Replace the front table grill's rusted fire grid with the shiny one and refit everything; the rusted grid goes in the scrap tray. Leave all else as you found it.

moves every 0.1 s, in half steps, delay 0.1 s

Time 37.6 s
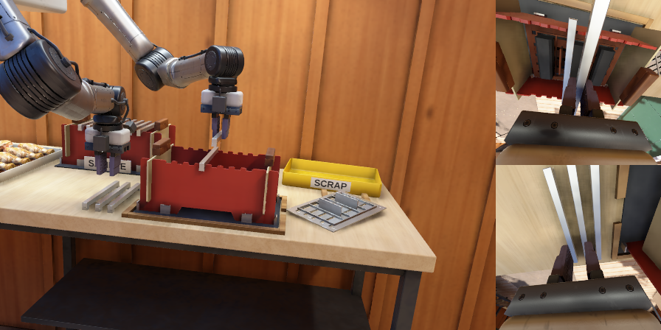C514 R421567505500600500599500488016e418508424 L486543514501600500599499488011e432508575

R584400498 L486510636e463498609
R588408496 L488512636
R604432495 L492520634
R620458493 L493536624
R628482496 L491570600
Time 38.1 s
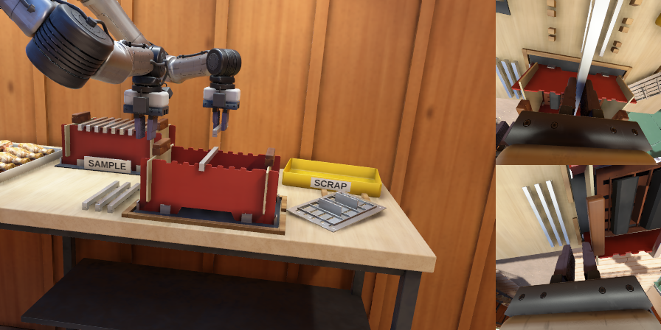C514 R447546504499600500599501488016e431495424 L483548549500600500599500488011e421507602

R630494496 L492600574
R626498494 L494616554e474512509
R614502493 L497612542e482514495
R582516496500500498500 L499592528e490514486
R546528497 L498568512
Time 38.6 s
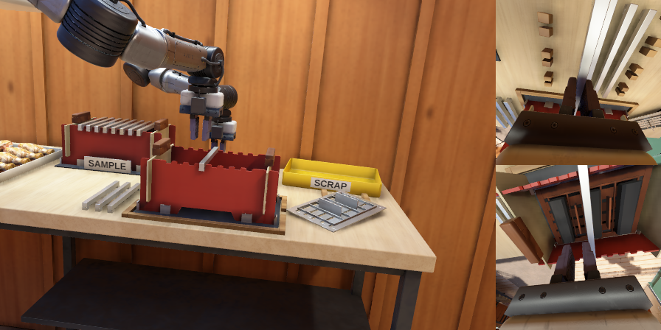C514 R478547503499600500599501488016e438487432 L482576564500600500599500488011e414510605

R516528498 L498542502
R504520500 L500522500
hold
R500504500
hold
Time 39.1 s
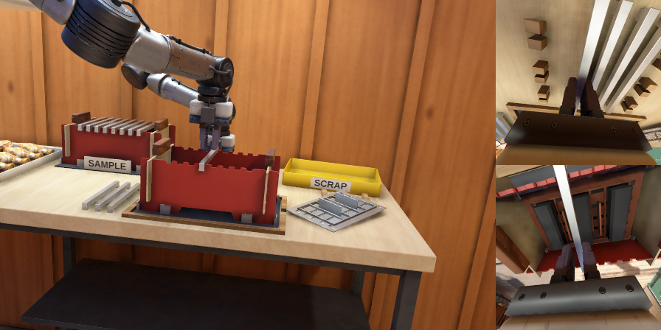C514 R480551502500600500599500489016e437489434 L482582564500600500599500488011e413511602

hold
R500518500 L500514500
R500534500500500498500 L500530500
R498536500 L498532498502500502500
R498526500 L498522500
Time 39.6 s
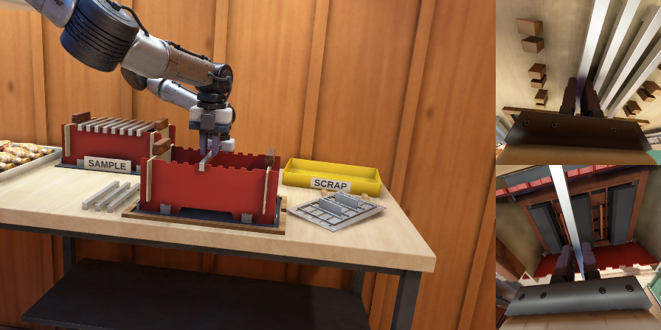C514 R479557502500600500599500489016e436491436 L481587564499600500599501488011e414513600

R502514500 L502508500
hold
hold
R500500500500500500490 L500500500500500500511
L500502500
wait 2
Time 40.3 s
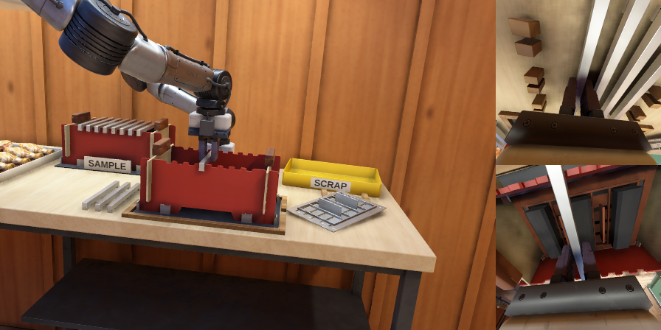C514 R480558502500600500599500489016e435492436 L481589564499600500599501488013e414513599

hold
hold
hold
hold
R500474500
R490448500 L500496500
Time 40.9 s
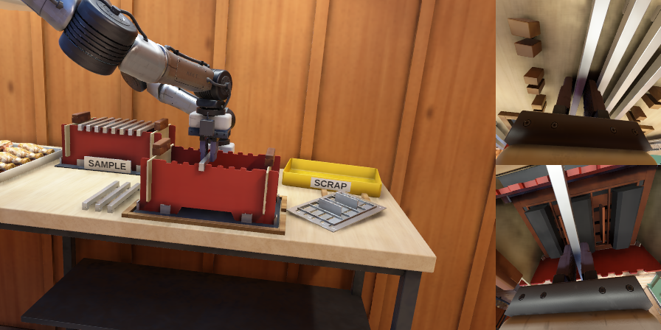C514 R479558502500600500599500489011e436491436 L481589564499600501599501488022e414513599

R450440503e505486462 L502480500
R406452505e493500454 L498462496500500500540
R376470508e481516457 L485442478500498500540
R366484508e475526467 L469432455498498500540
R364498508e471532479 L458436437500500500540
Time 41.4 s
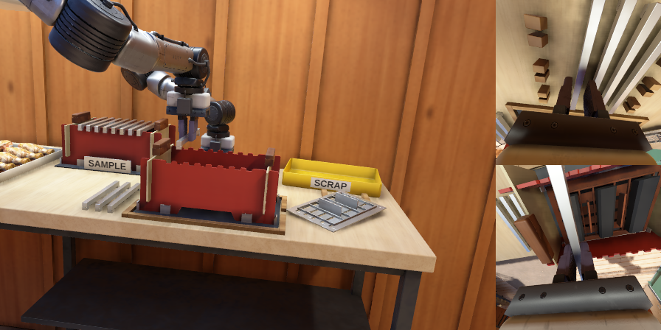C514 R459546504501600500599499489011e433492425 L480579561500600500599500489022e412512603

R368514508 L452446429500500500540
R378546507 L456458433500500500540
R390574507 L463470447500500500540
R396584507 L477482463500500500532e500504492
R398584507 L487490478
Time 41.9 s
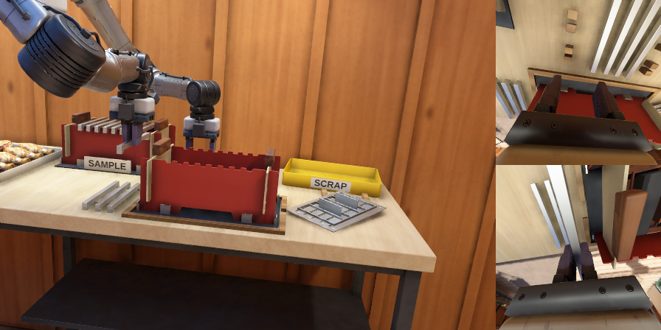C514 R426557506500600500599500488011e421505424 L469567545500600500599500489063e410514601

R402584507 L496494490
R408580505
R434568504
R466554501 L500500500
R490536500
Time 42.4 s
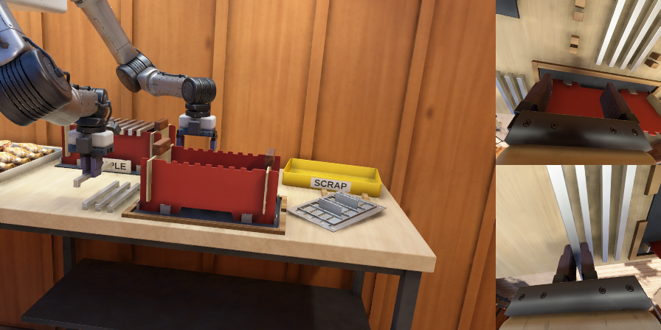C514 R404578507500600500599500489011e408516427 L467566543500600500599500489081e410514601

R496520500
hold
R502500500
hold
hold
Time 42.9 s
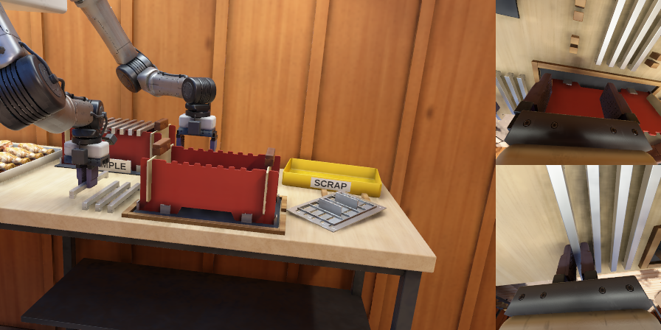C514 R403582507500600500599500489011e407517428 L468566543500600500599500489081e410514601

R500514498e504498504
R500528498
R500530498
R498522500500500502511
R500512500
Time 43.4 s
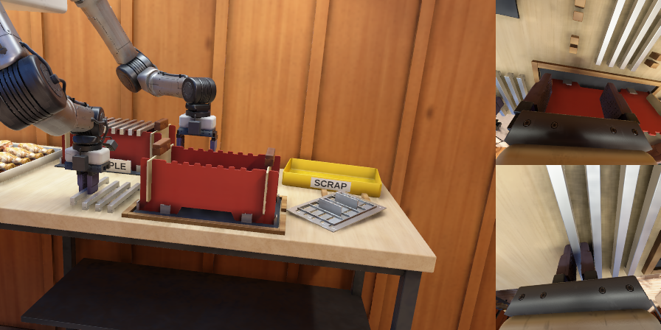C514 R403588507500600500599500489011e407517429 L468566543500600500599500489081e410514601

hold
R500502500
hold
hold
hold
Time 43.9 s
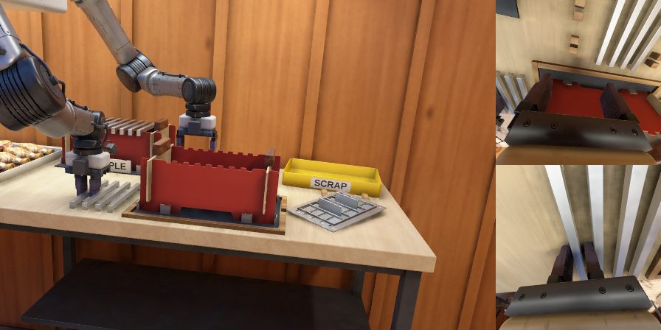C514 R403589507500600500599500489022e406517429 L468566543500600500599500489081e410514601

R500480500
R496458500500502500518
R484446496500512500500
R468442491500524500500
R450440489500534500500
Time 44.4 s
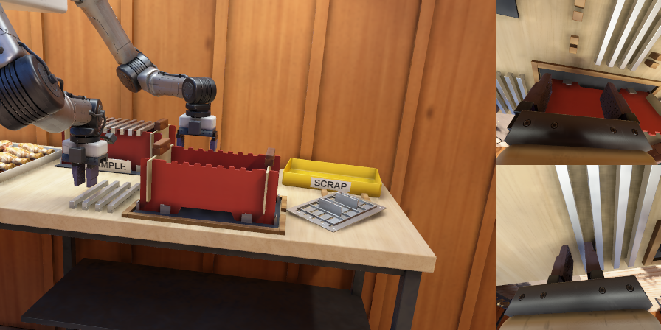C514 R400578506500600500598500480022e406517426 L468566543500600500599500489081e410514601

R440444488500542500500
R446454488500540500500
R456464491498530500500
R472476495498520500500
R482486497500514500500
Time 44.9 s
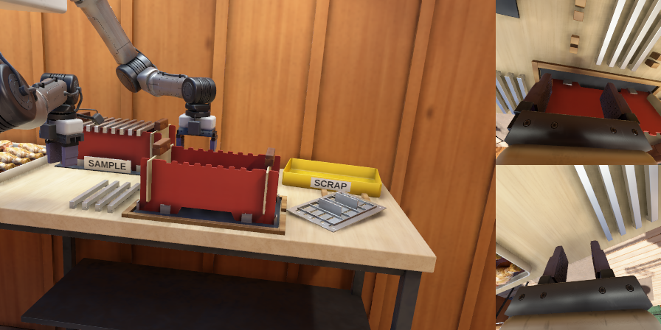C514 R388567503500600500588500452040e396521422 L468566543500600500599500489081e410514601

R492494498
hold
hold
R500498502
R500492500e508490502 L500492500e500492500
R500478500e506474500 L500478500e500478500
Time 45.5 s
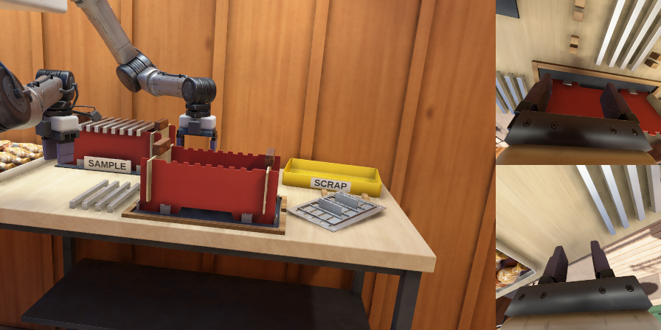C514 R387566503500600500586500449040e396521422 L468566543500600500599500489081e410514601

R500462500e502462500 L502460500e500462500
R500450500e502456500 L500450500e502456500
R500448500e502456502 L500448500e502456502
R502452500e500458502 L500452500e502458500
R500460500e500460500 L500460500e500458500
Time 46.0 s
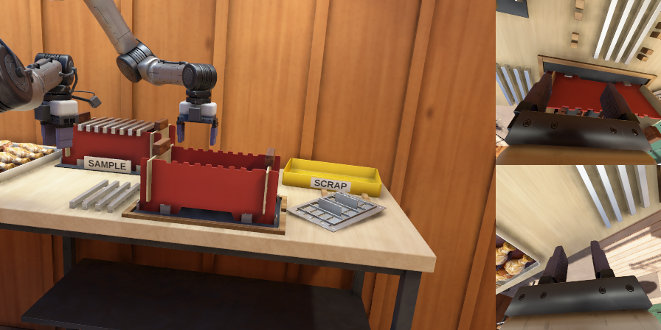C514 R387554503500600500586500449040e396510422 L468554543500600500599500489081e410503601

R498462500e500460500 L500462500e500460500
R500462500e500460500 L500462500e500460500
R502460500e500460500 L500460500e500460500
R500462500e500460500 L500464500e498460498
R500474500e498462500 L500474500e498464498
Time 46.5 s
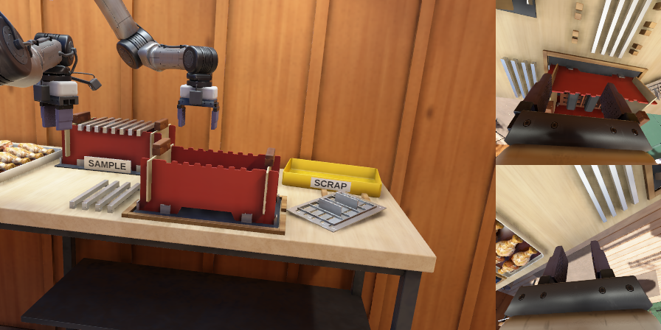C514 R387543503500600500586500449040e396499422 L468543543500600500599500489081e410492601

R500490500e498478500
hold
hold
hold
hold
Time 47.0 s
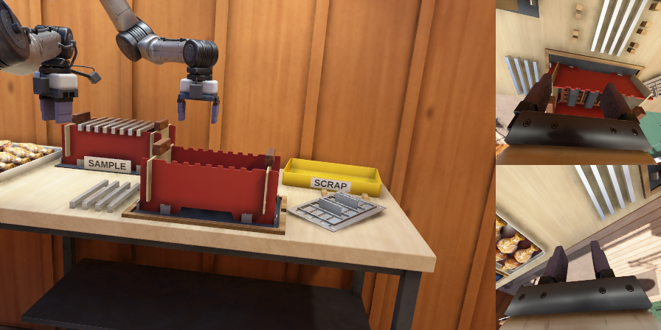C514 R387541503500600500586500449040e396496422 L468541543500600500599500489081e410489601

hold
Le486514488
Le473526473
Le469528467
Le477522471
hold
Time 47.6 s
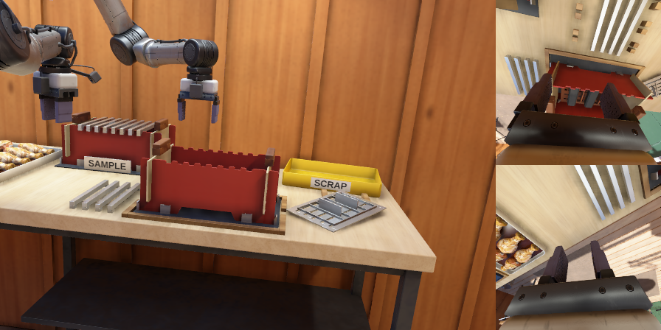C514 R387541503500600500586500449040e396496422 L468541543500600500599500489081e404494595

hold
hold
B503500501
B509500505
B518500509
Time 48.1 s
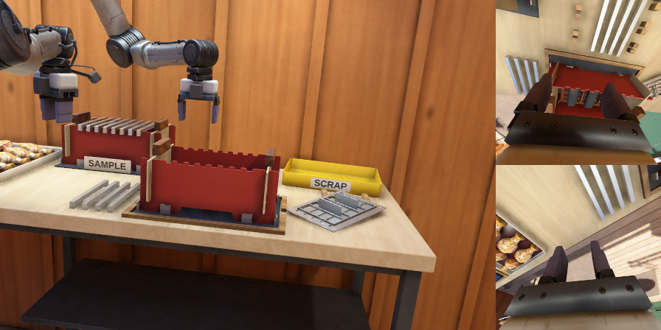C514 R388541503500600500586500450040e398496422 L468541543500600500599500490081e405495595

B527500514
B536500518
B543499522
B550498525
B556497528
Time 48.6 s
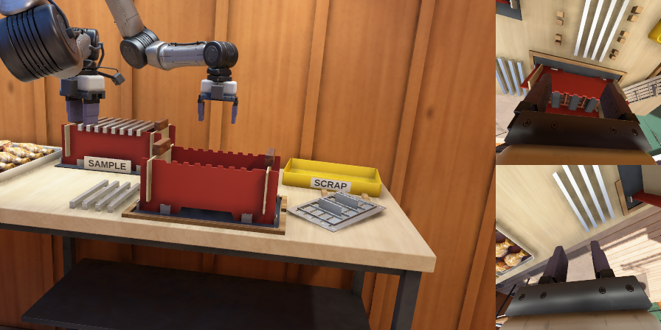C514 R408541503500600500590500456040e423496423 L485541549500600500600500497081e418495596

B561495531
B564493533
B567492534
B569490534
B570488535
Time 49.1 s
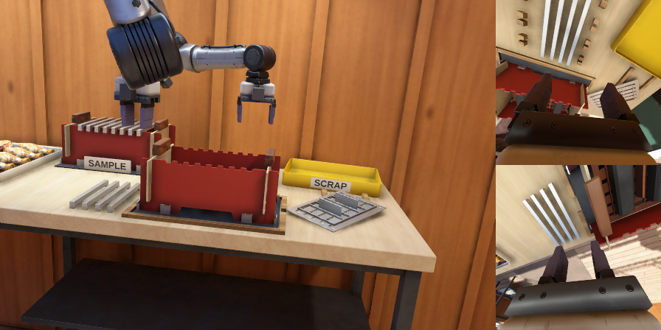C514 R443541503500600500595500467040e468496425 L514541558500600500600500509081e441495596

B569486535
B567484535
B564484533
B559484531
B554483529
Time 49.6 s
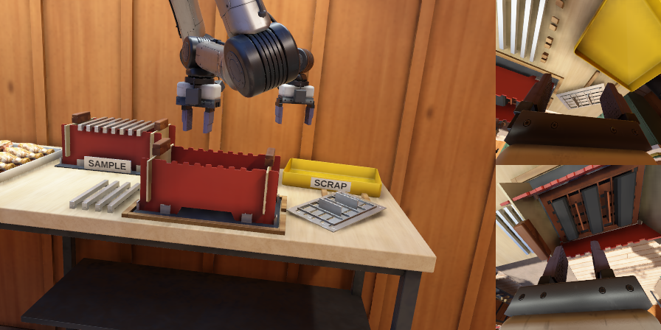C514 R478541503500600500598500479040e512496429 L542541567500600500598499521081e465495595

B548483526
B541485522
B534487519
B527490515
B519492510
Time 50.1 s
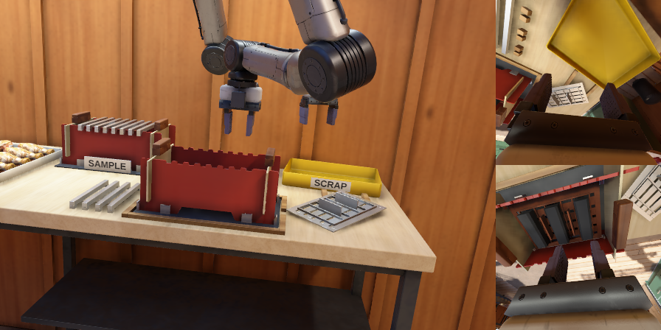C514 R499541503500600500599500487040e540496432 L558541571500600500596500529081e479495594

B510495506
hold
hold
hold
hold
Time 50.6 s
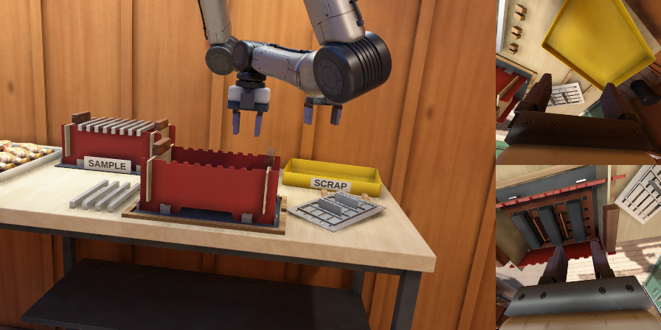C514 R502541503500600500599500488040e543496432 L560541572500600500595500530081e481495594

hold
hold
R500520500
R498542500
R496566500
R496578500
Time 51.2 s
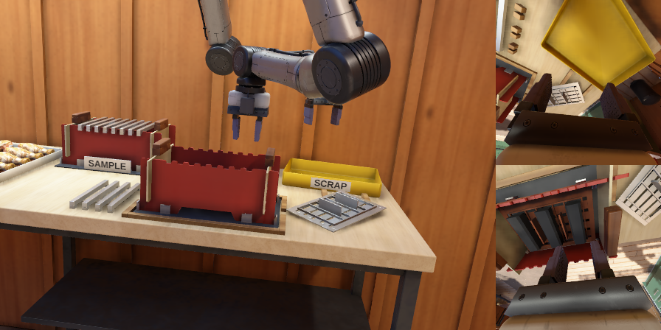C514 R502547503500600500599500488040e541497432 L560541572500600500595500530081e481495594

R498572500
R498552500
R498534500
R500520500
hold
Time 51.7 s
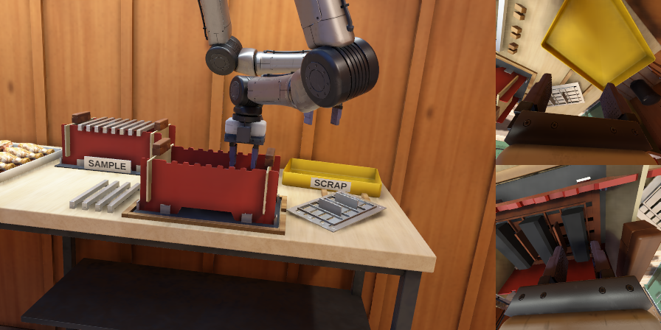C514 R501562503500600500599500489040e537499432 L560541572500600500595500530081e481495594

hold
R500500500
hold
R500502500
R500516500e502500506
R500530500
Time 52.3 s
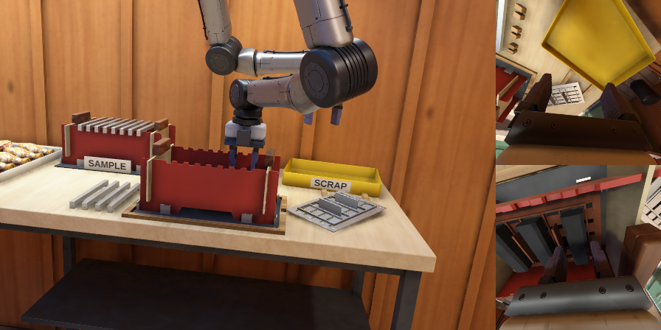C514 R501565503500600500599500488040e538499432 L560541572500600500595500530081e481495594

R500536500500500498500
R498534500
R498528500
R500520500
R500510500
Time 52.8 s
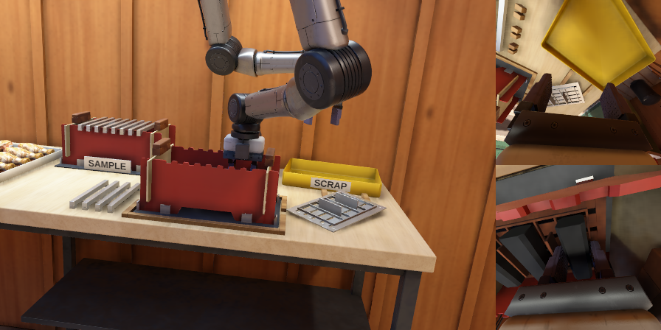C514 R501572503501600500599499488040e535500434 L560541572500600500595500530081e481495594

hold
hold
R500500500500500500488
hold
R500502500
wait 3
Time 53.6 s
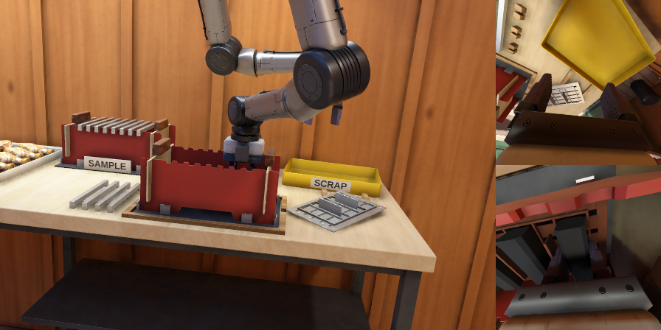C514 R501573503501600500599499489033e535500434 L560541572500600500595500530081e481495594

hold
R500500500500500500494
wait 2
R500474500
R502446500
R508412502500498500500e530486493
R516392504500496500500e542480497
R538390509500488500500
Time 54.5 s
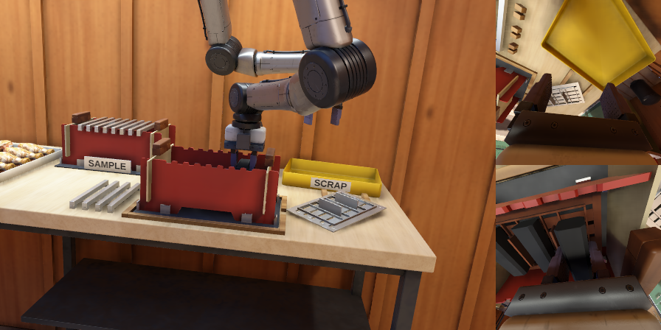C514 R502559503501600500599499490033e541497432 L560541572500600500595500530081e481495594

R562406514500480500500
R591444523502472498500
R613482527502466498500
R621510527502468498500
R617524527504470498500e558454510
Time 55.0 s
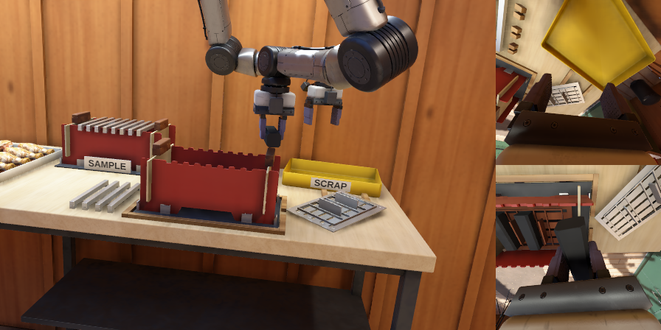C514 R524543508501600502599499513033e558486434 L560541572500600500595500530081e481495594

R609536527504466498500
R607546525504462498500
R605552525504462498500
R609554525504462498500
R611554527504464496500
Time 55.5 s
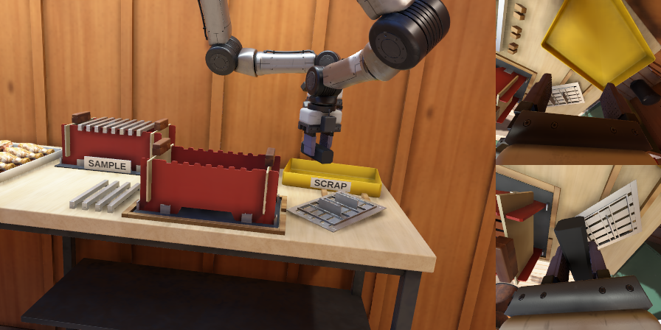C514 R553555515501600505590497544033e568478439 L560541572500600500595500530081e481495594

R609554525502466496500
R593550523502470498500
R574544518502476498500
R544540509502486498500
R516536504
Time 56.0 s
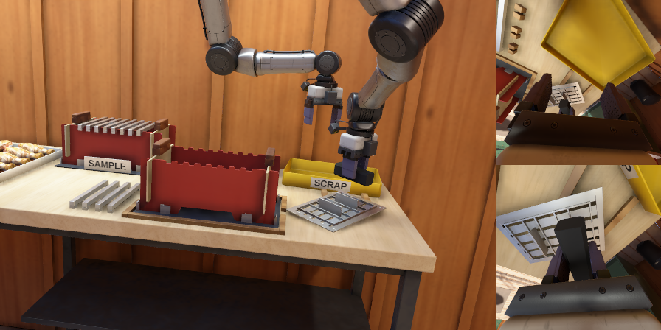C514 R578569521501600508574494566033e567477451 L560541572500600501595500530081e481495594

R500524500
R496514500
hold
hold
hold
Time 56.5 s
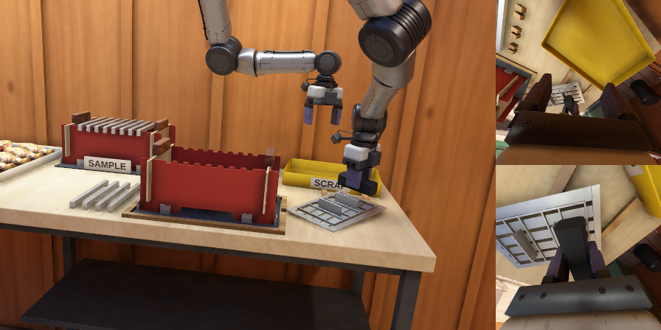C514 R579573521501600508574493567033e565479453 L560541572500600500595500530081e481495594

hold
R500514504
R498530508498498502500
R496538508
R498534504
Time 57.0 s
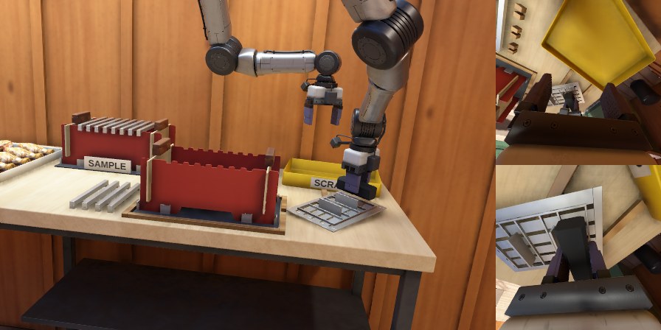C514 R579579522500600507573495568033e562481458 L560541572500600501595500530081e481495594

R500528500
R500520502500500500510
R500510502500500500506
R502504500
hold
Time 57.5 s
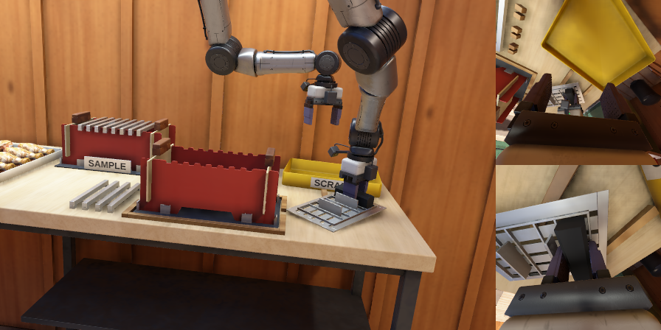C514 R579583522500600507573495568039e558483461 L560541572500600500595500530081e481495594

hold
hold
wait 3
R500476500e522484485
R498448500
R490418496
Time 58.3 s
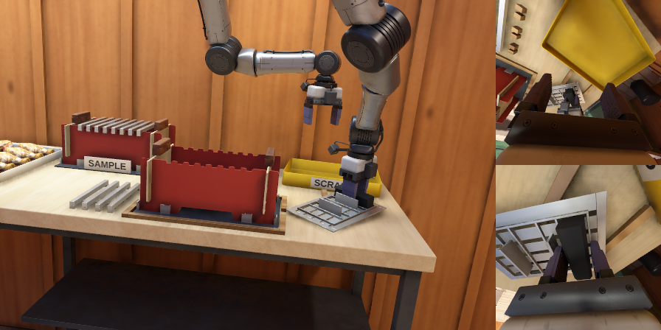C514 R578578523501600507573495568039e562480458 L560541572500600500595500530081e481495594

R470402493500504500500
R438412488498514502500
R408432483496526502500
R391444479496532502500e501506460
R389446479498532502500e493510468
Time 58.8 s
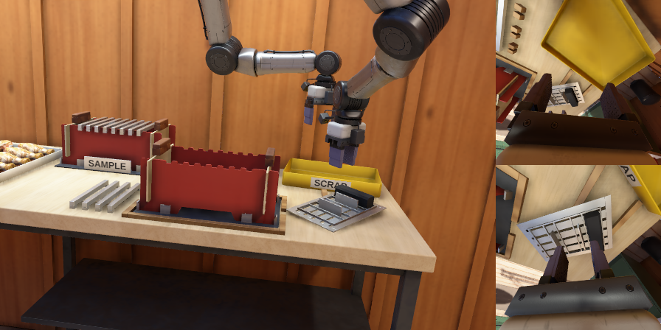C514 R560557519502600505583496555039e570476443 L560541572500600500595500530081e481495594

R389446479498530502500
R387446479498530502500
R387452479498528502500
R387458479496528502500
R381474479496530502500
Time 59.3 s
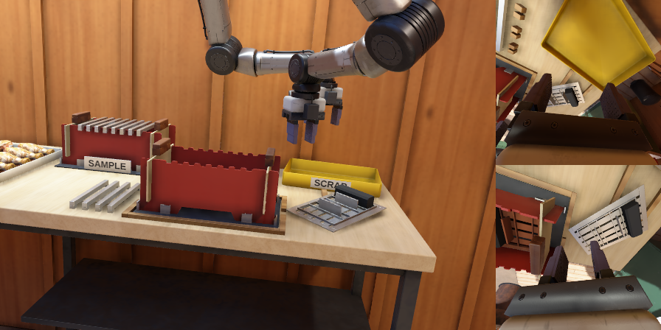C514 R531543514502600503595497531039e563483439 L560541572500600500595500530081e481495593

R375492478498530502500e440550506
R375512476498530502500e430552506
R381524477496530502500e420554502
R387542479496530502500e414550498
R395558479498528502500e412544496
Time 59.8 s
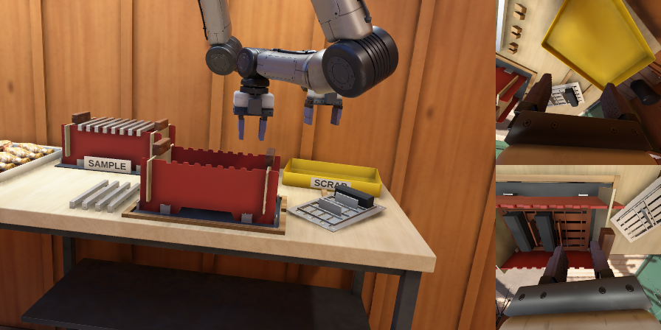C514 R499547508501600500600499503039e543496439 L560541572500600500595500530081e481495594

R408560483500524502500e422536494
R428556486500518502500
R460546493500510500500
R486536498
R500522500
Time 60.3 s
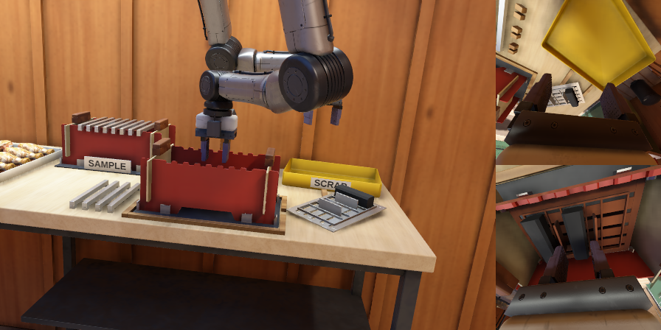C514 R483561505501600500599499489039e529503439 L560541572500600500595500530081e481495594

R502512498
R500506498
R500502500
hold
hold
R500516500
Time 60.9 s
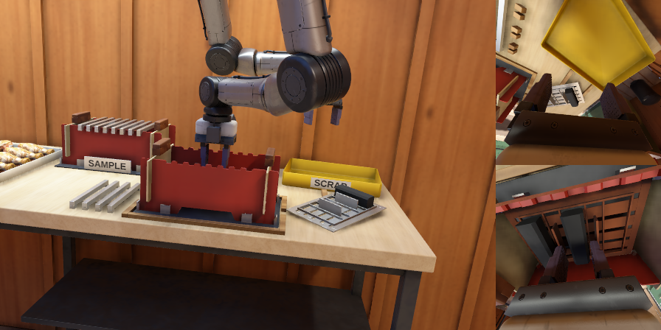C514 R483563505500600500599500489039e528503438 L560541572500600500595500530081e481495594

R500532502500502502500
R498536502
R500534502
R500528500
R500518500
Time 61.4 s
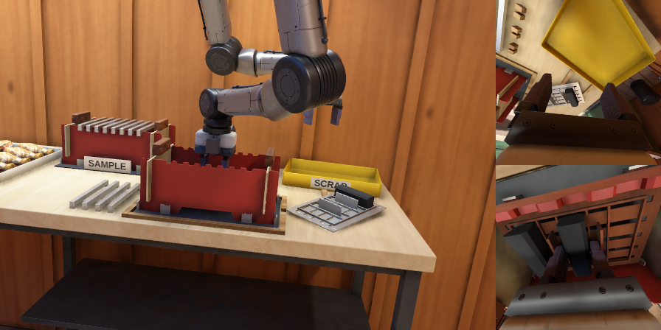C514 R483571505499600500599500488039e526503439 L560541572500600500595500530081e481495594

R500508500
hold
hold
R500500500500500500488
R500502500
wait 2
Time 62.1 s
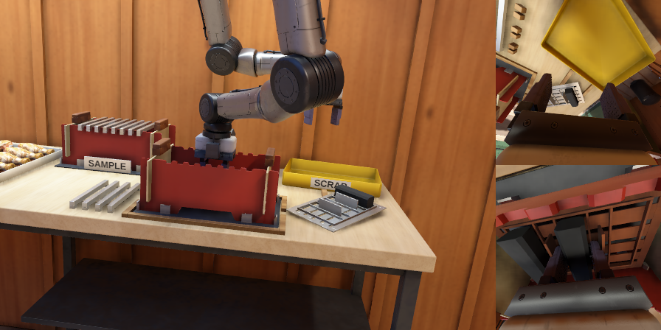C514 R483573505499600500599501488034e526503439 L560541572500600500595500530081e481495594

hold
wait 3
R500472500e512496502
R504442500500498500500
R532416503500492500500
R562404504500484498500
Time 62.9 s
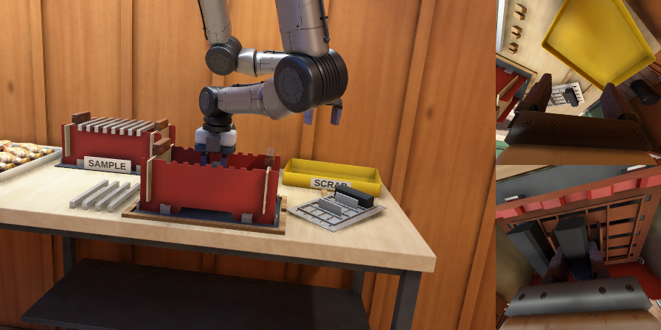C514 R484564505499600500599501490033e531502438 L560541572500600500595500530081e481495594

R590406505502474498500e590462497
R606420507502466498500e602450499
R622446507502462498500e602442495
R630472508502462498500e596436487
R634494508502464498500
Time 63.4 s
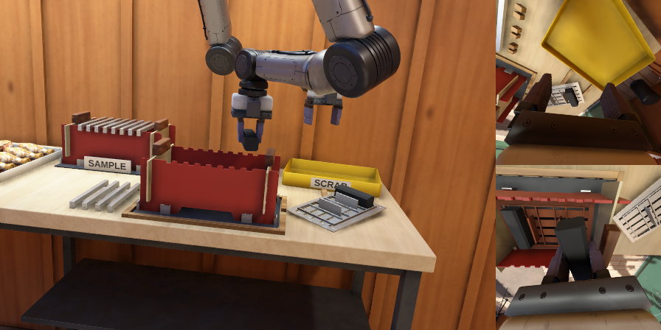C514 R511544507501600502598499517033e556489436 L560541572500600500595500530081e481495594

R634510508502464498500
R624538507504464498500
R614562507504464498500
R610576505502464498500
R610576507502466498500
